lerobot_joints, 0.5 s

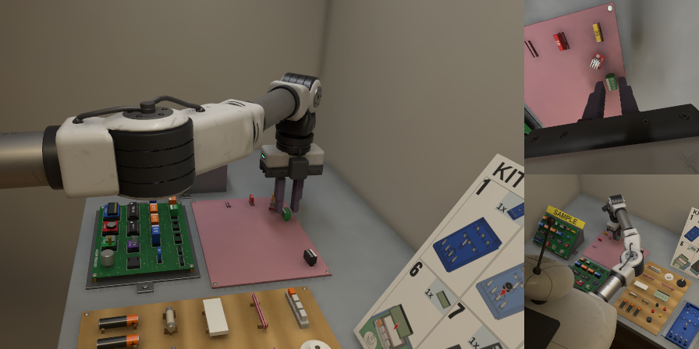R joints 22 94 -92 61 -86 90 -41, 887 105 886, 0 0 -100, 99 -15 0, 22. Torso joints 605. Camera 496 -552 1293, 41 81 -41, 91 -42 7
{"j1.pos": 21.6, "j2.pos": 93.8, "j3.pos": -92.2, "j4.pos": 61.5, "j5.pos": -85.6, "j6.pos": 89.6, "j7.pos": -41.3, "grip.pos": 20, "t1.pos": 605.2}

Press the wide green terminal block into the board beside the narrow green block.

{"j1.pos": 21.4, "j2.pos": 92.8, "j3.pos": -92.8, "j4.pos": 61.5, "j5.pos": -86.1, "j6.pos": 88.7, "j7.pos": -41.3, "grip.pos": 20, "t1.pos": 605.2}
